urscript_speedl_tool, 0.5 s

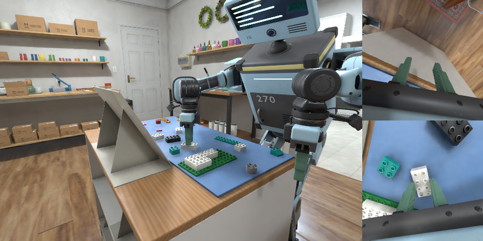R 27 262 702, 0 100 1, 26 -1 97, 30. L 288 236 404, -1 100 0, -63 -1 -78, 45. Base. Camera 304, -1 24 97, 100 2 0

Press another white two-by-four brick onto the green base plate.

speedl(in_tool([0.000, -0.001, 0.003, 0.00, 0.00, -0.01]), a=5) # right
rq_move(209) # right
speedl(in_tool([0.000, 0.000, 0.000, 0.00, 0.00, 0.00]), a=5) # left
rq_move(150) # left
set_base([0.000, 0.000, 0.000])
